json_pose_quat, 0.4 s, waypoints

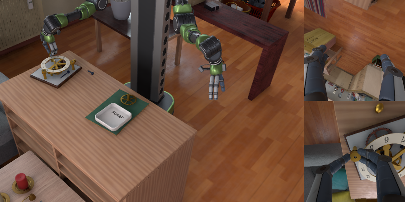R 476 -369 882, 0 0 -100, 22 97 0, 17, tips 0 -17 144, 12 16 146, -12 18 146. L 532 686 1057, 33 34 -88, -94 6 -33, 126, tips 0 75 145, 12 -74 147, -12 -74 147. Base. Camera 1766 919 2073, -68 -31 -67, -46 89 4
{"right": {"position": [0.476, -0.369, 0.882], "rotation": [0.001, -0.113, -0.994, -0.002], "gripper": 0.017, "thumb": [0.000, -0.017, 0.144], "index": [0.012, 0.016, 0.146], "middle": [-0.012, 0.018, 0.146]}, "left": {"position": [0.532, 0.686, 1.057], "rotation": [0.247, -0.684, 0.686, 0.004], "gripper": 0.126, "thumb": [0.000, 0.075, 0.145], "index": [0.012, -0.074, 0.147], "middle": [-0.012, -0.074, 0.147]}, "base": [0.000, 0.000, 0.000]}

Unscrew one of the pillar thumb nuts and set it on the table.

{"right": {"position": [0.478, -0.368, 0.882], "rotation": [0.000, 0.369, -0.929, 0.000], "gripper": 0.001, "thumb": [0.000, -0.004, 0.139], "index": [0.012, 0.005, 0.142], "middle": [-0.012, 0.004, 0.141]}, "left": {"position": [0.531, 0.686, 1.057], "rotation": [0.247, -0.685, 0.686, 0.003]}}
